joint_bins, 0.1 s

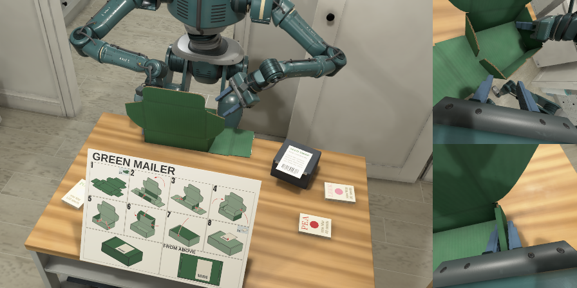R joints 63 31 -81 109 30 -81 77, 515 -85 902, 61 1 -79, 1 -100 -1, 14. L joints 35 58 -38 120 92 -69 5, 396 144 967, 11 -66 -74, -68 -59 44, 50. Torso joints 415. Base. Camera 1521 287 1895, -71 -10 -70, -19 98 5

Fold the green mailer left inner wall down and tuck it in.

128 128 128 128 128 128 128 32 99 140 137 132 137 162 133 116 128 128 128 128
